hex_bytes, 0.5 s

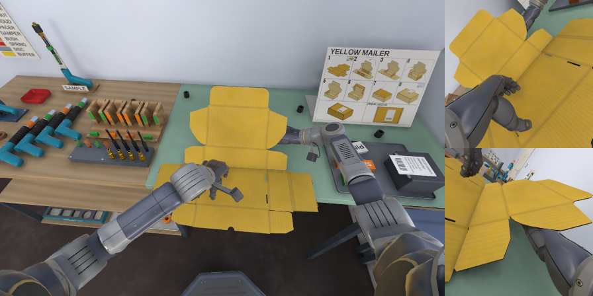R 196 640 514, -33 93 18, -82 -37 43, 28, tips 56 104 75, 26 141 100, 4 153 102, -17 145 97, -39 121 88. L -12 597 318, 1 100 1, -38 2 -93, 75, tips 15 -2 124, 21 -92 126, 4 -92 125, -12 -93 122, -27 -93 108. Base. Camera 1399, 0 78 62, 100 0 0

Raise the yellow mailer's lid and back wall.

7617DC8DC7F97F9831B4F7F58007FF8008008008008008008008008008008008003518DC7E182B8677A40007FF8AE7F380174B7ED80175A7FA8007568037F97787B6800800800
